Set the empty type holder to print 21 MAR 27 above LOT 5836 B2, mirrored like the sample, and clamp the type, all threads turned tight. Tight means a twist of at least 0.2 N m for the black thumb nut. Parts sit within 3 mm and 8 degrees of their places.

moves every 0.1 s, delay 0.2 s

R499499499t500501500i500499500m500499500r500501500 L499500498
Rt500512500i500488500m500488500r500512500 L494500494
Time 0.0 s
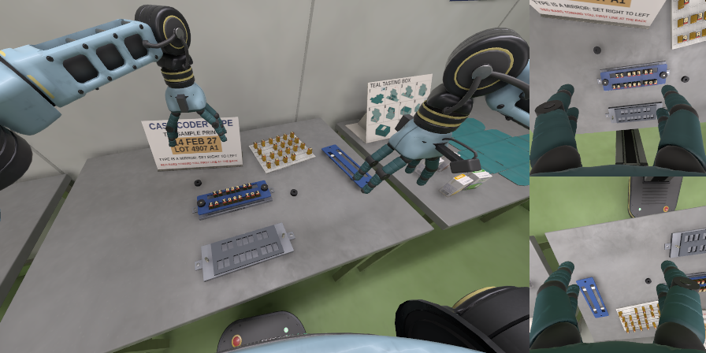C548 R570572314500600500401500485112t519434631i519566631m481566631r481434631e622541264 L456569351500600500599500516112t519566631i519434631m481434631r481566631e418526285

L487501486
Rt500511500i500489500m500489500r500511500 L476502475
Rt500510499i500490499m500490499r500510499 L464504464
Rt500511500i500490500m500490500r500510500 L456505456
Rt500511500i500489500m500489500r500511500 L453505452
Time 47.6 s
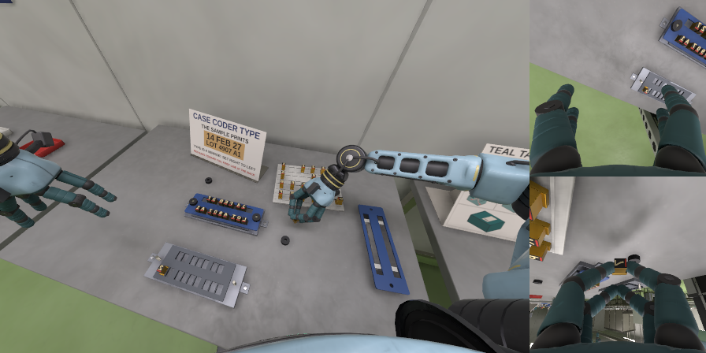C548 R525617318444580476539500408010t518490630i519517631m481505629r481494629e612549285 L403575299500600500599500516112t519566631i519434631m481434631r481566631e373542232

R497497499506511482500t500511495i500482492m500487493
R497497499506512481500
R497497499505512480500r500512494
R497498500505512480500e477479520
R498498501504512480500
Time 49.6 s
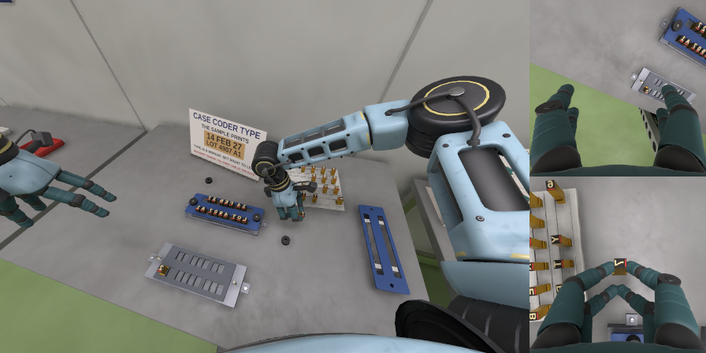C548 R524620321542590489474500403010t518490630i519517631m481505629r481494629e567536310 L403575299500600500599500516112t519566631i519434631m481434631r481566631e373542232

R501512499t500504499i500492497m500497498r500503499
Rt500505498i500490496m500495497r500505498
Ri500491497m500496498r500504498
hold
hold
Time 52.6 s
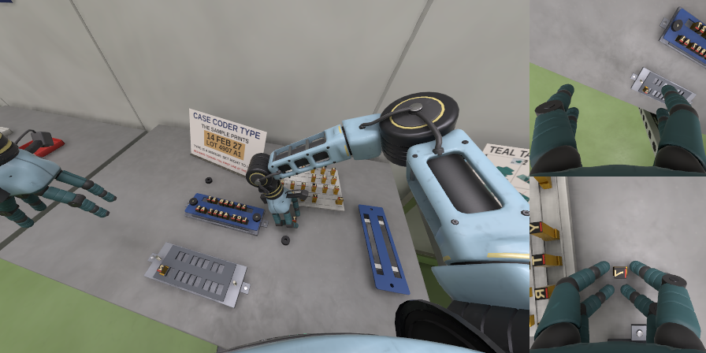C548 R522628322543589488473500404032t519479631i519527631m481516630r481483630e562540311 L403575299500600500599500516112t519566631i519434631m481434631r481566631e373542232

Rm500509501
Ri500498500r500495501
Rr500497501
Rm500502501r500498501
Rm500501501r500499501
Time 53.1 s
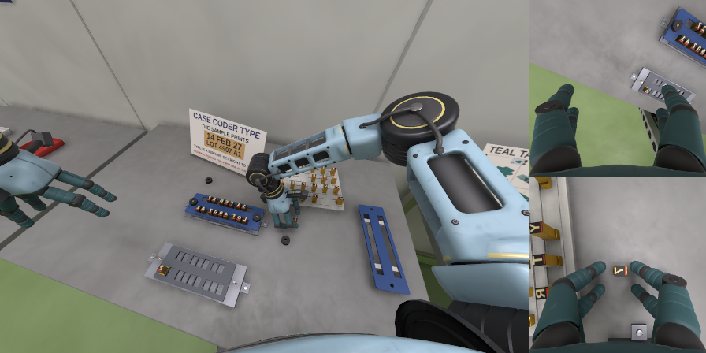C548 R522628322543589488473500404030t519477631i519523631m481528631r481473631e563540312 L403575299500600500599500516112t519566631i519434631m481434631r481566631e373542232

R501500499m500500501r500500501
R501498499m500499501r500501501e497498500
R502494499m500498501r500502500e499494499
R502490499m500497501
R501486499m500496500r500503500
R501483499m500497499r500503499
R501485500
R501490500
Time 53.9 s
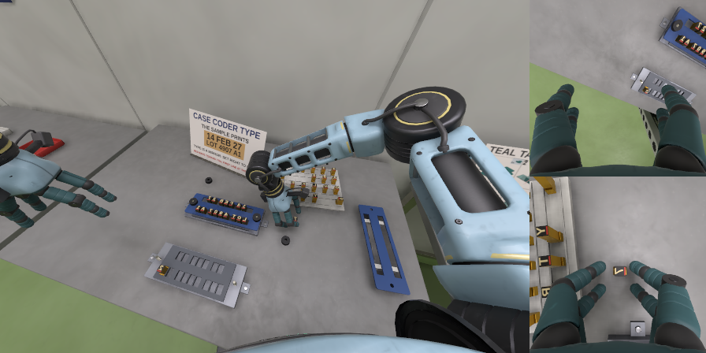C548 R522625322543589488473500404030t519477631i519523631m481525632r481475632e563537311 L403575299500600500599500516112t519566631i519434631m481434631r481566631e373542232

hold
hold
hold
R501499499501500503500t500501500m500499500
R502497498502500507500t500505499i500491498m500491498r500508498
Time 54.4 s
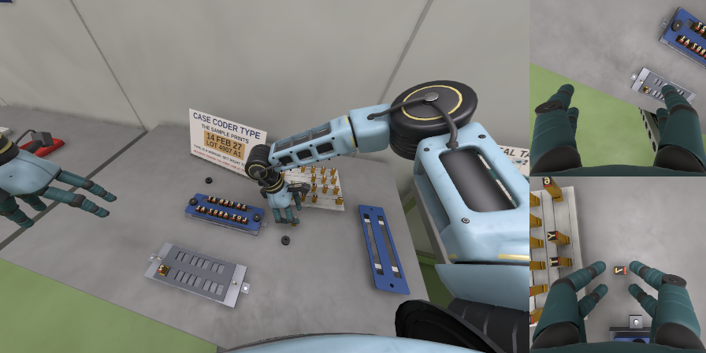C548 R522621322544589488473500404030t519477631i519523631m481523631r481477631e563536310 L403575299500600500599500516112t519566631i519434631m481434631r481566631e373542232

R502496498503500512500t500503500i500497500m500497500r500503500
R503494498504500517500t500507498i500488497m500489497r500511497
R503494498505500520500t500499501i500501501m500501501r500498501
R503493498506500521500t500499501r500498501
R503493498506500521500
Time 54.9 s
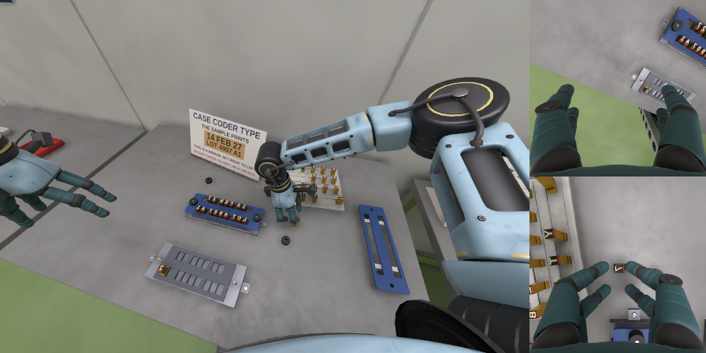C548 R522620321527596493473500404016t519483630i519515630m481516630r481485629e574534308 L403575299500600500599500516112t519566631i519434631m481434631r481566631e373542232

R503494498506500521500
R504494498505500522500
R504495497505500522500i500501500
R504495497505500522500
R504496497506500521500
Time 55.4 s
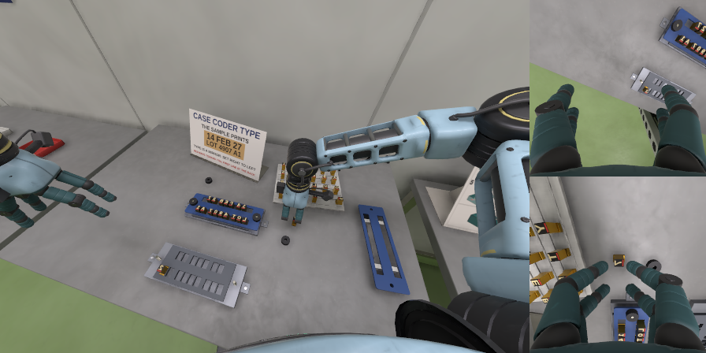C548 R523618321496600501472500404023t519480631i519519631m481519631r481481631e593535300 L403575299500600500599500516112t519566631i519434631m481434631r481566631e373542232

R504497497506500521500
R505498497506500521500
R504499497505500520500
R504501498505500517500
R503503498504500514500
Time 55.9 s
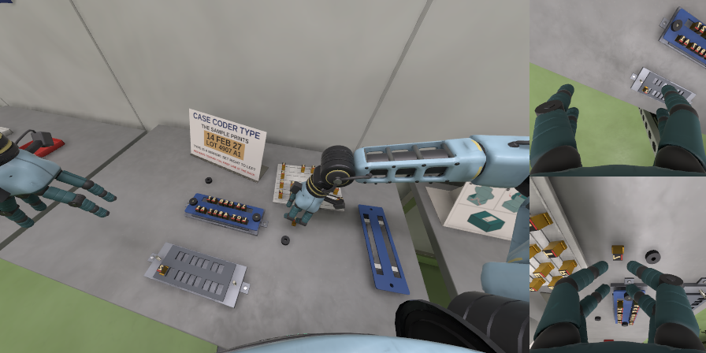C548 R523616321469595509473500404024t519480631i519520631m481519631r481481631e607541290 L403575299500600500599500516112t519566631i519434631m481434631r481566631e373542232

R503505498503500510500
R502504499
R501503499
hold
hold
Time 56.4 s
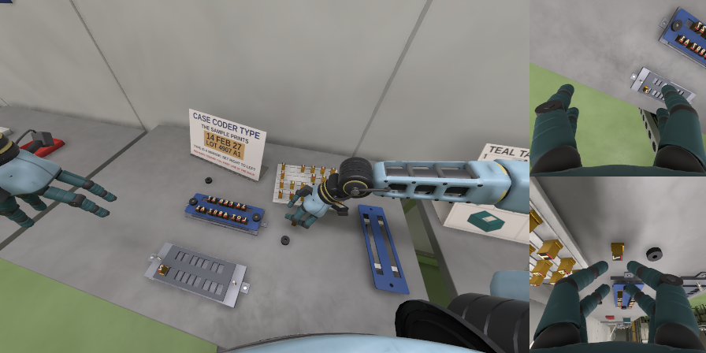C548 R524618320454588514473500404024t519480631i519520631m481519631r481481631e615547281 L403575299500600500599500516112t519566631i519434631m481434631r481566631e373542232

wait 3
R500499499
hold
hold
R496503500500499501500
R493505501
R494507501
R496508500
